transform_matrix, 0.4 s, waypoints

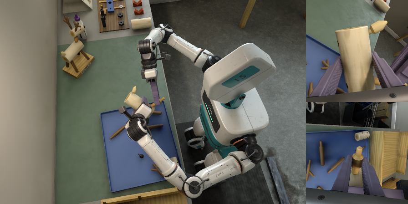R 381 -92 275, -3 66 -75, 20 74 64, 21. L 465 -102 257, -15 -74 -66, -71 -38 59, 62. Base. Camera 510 427 1324, -9 -44 -89, -97 23 -1
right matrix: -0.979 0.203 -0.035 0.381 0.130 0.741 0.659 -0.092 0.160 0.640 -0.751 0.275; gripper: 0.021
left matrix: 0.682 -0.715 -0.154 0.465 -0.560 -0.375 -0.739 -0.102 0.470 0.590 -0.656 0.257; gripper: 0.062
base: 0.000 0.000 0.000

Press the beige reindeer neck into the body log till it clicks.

right matrix: -0.981 0.194 -0.029 0.385 0.127 0.739 0.662 -0.091 0.150 0.645 -0.749 0.273; gripper: 0.000
left matrix: 0.682 -0.715 -0.153 0.464 -0.561 -0.377 -0.737 -0.102 0.469 0.589 -0.658 0.257; gripper: 0.052
